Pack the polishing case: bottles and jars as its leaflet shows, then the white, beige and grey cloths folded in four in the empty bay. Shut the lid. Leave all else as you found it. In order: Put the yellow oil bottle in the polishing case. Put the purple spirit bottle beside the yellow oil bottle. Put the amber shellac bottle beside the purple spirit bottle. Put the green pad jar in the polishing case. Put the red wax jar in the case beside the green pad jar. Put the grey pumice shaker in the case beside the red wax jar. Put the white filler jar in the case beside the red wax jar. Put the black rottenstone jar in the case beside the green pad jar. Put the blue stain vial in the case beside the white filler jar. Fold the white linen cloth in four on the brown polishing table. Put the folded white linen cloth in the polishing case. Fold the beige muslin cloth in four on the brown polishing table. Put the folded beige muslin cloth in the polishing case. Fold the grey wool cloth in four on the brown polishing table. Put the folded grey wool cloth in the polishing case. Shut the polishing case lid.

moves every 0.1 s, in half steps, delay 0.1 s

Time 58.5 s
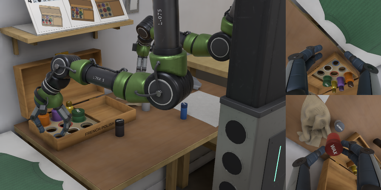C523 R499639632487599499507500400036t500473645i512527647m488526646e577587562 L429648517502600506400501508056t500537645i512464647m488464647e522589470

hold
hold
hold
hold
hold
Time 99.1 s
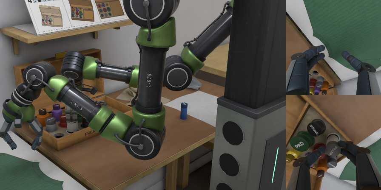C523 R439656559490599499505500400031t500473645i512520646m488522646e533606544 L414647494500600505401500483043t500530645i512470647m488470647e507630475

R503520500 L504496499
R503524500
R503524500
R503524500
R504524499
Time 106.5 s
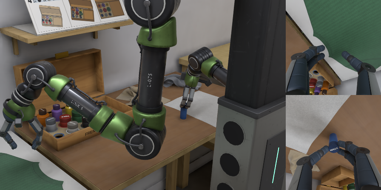C523 R549662606480598500497500400019t500481645i512518646m488517647e613625523 L415647494500600505401500483043t500530645i512470647m488470647e507630475

hold
hold
hold
R500500497
hold
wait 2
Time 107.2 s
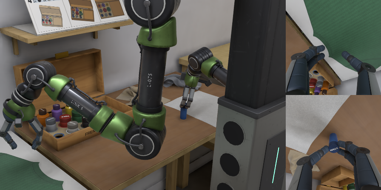C523 R549662606480598500497500400019t500481645i512518646m488517647e614625523 L415647494500600505401500483043t500530645i512470647m488470647e507630475

R499476498
R494450495500502500500
R484422492
R472412486
R448422476
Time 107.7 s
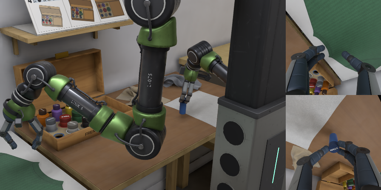C523 R547654605480598501497500400019t500481645i512518646m488517647e613626525 L415647494500600505401500483043t500530645i512470647m488470647e507630475

R424442464
R406464455t500511496i500491497m500490497
R398480451t500512495i500490496m500489496
R394488449t500509497i500492498m500492497
R392492447
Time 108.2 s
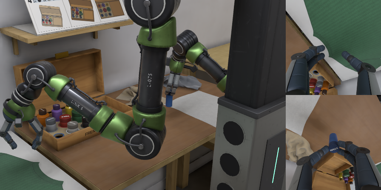C523 R530644598480598501496500400019t500481645i512518646m488516647e607629538 L415647494500600505401500483043t500530645i512470647m488470647e507630475

R392492447
R392492447
R394492449
R394492449
R394492449500500503500i500492497
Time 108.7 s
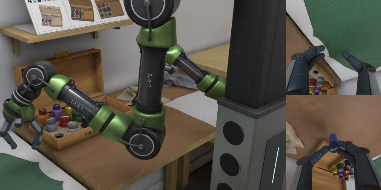C523 R507643587480598501496500400019t500481645i512518646m488517647e592630547 L414647494500600505401500483043t500530645i512470647m488470647e507630475

R392492447t500510497i500491497m500491497
R394492446t500509497m500492497
R395490447i500492497
R394490449
R394492449
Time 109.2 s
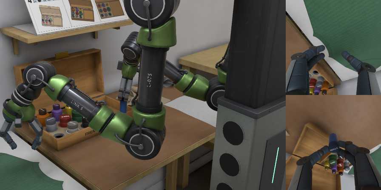C523 R484642576479598501496500400019t500481645i512518646m488516646e573627549 L414647494500600505401500483043t500530645i512470647m488470647e507630475

R394492449
R394492449t500511496i500491497m500491497
R394492449t500512495i500490496m500490496
R395494450t500513495i500488496m500489496
R395496447
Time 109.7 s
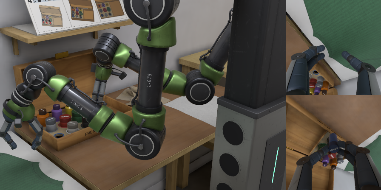C523 R461641565480598501496500400019t500481645i512518646m488516646e553620546 L414647494500600505401500483043t500530645i512470647m488470647e507630475

R396496449
R395498447
R396502449
R404512453
R416524459
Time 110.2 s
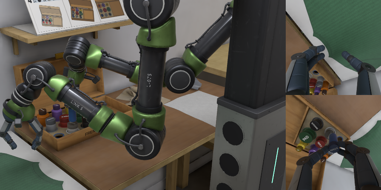C523 R438641554480598501496500400019t500481645i512518646m488516646e535608542 L414647494500600505401500483043t500530645i512470647m488470647e507630475

R442540471
R467552485
R486552495
R494542499
R500526500
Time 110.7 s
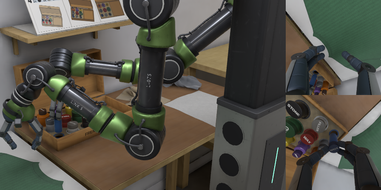C523 R428650550480598501496500400019t500481645i512518646m488516646e525598539 L414647494500600505401500483043t500530645i512470647m488470647e507630475

Rt500508497i500492497m500492497
hold
hold
hold
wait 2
R503496500
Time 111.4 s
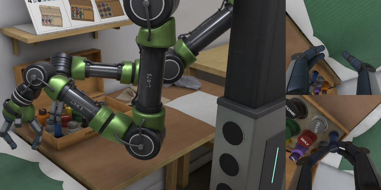C523 R427653550479598501496500400019t500481645i512518646m488516646e525598539 L414647494500600505401500483043t500530645i512470647m488470647e507630475

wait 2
R503496498498500497500
R503496498495500494500
R503498498
R504502499
R504504499
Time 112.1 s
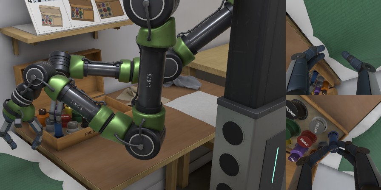C523 R427653550482598499496498400019t500481645i512518646m488516646e523597540 L414647494500600505401500483043t500530645i512470647m488470647e507630475

R504508499
R503514500
R502518499
R502520499
R503522500
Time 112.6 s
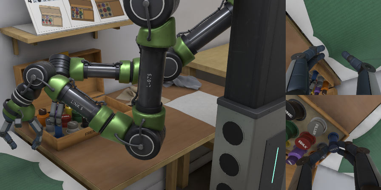C523 R427655550482598499496498400019t500481645i512518646m488516646e523596540 L414647494500600505401500483043t500530645i512470647m488470647e507630475

R504522499
R503522500
hold
hold
hold
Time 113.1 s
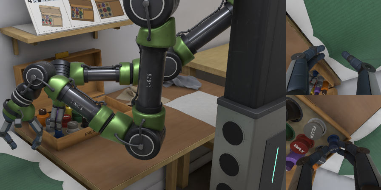C523 R427660550482598499496498400019t500481645i512518646m488516646e523596540 L414647494500600505401500483043t500530645i512470647m488470647e507630475

R504500499
hold
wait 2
R503496500t500507498i500494498m500494498
R503494500t500502499i500498499m500498499
Rt500499500i500501500m500501500
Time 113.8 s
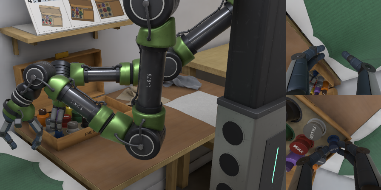C523 R428660549482598499496498400019t500481645i512518646m488516646e523596539 L414647494500600505401500483043t500530645i512470647m488470647e507630475

Rt500498500i500502500m500502500
Rt500497500i500503500m500503500
Rt500496500i500504500m500504500
Rt500495500i500505500m500508500
Ri500505500
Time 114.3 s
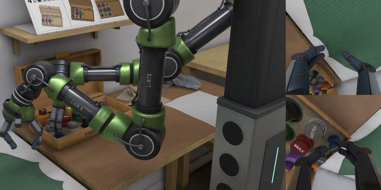C523 R428660550482598499496498400028t500476645i512522646m488520646e523596540 L414647494500600505401500483043t500530645i512470647m488470647e507630475

hold
hold
R503482500
R503468500
R504458499
